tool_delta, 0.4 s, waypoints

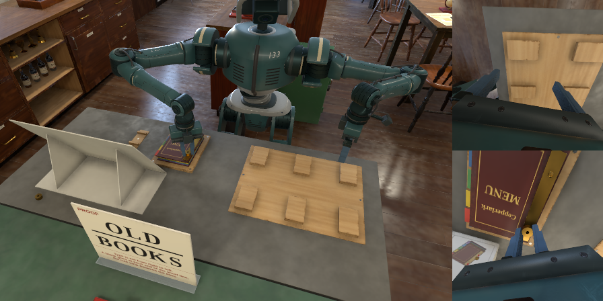R -139 773 848, 0 100 0, 96 0 29, 21. L 408 681 768, 0 100 1, -47 1 -88, 110. Base. Camera 820, 0 67 74, 100 -1 0

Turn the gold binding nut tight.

R501500500500500601494 L500500500
